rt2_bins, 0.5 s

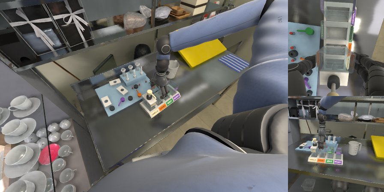R 565 -343 154, 0 0 -100, -97 -24 0, 97, tips 0 -62 176, 15 57 178, -15 57 178. Head -24 53. Camera 123 -38 807, 55 -24 -80, -40 -92 0

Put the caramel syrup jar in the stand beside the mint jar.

0 129 127 107 128 128 128 117 128 128 128 128 128 128 128 128 128 128 128
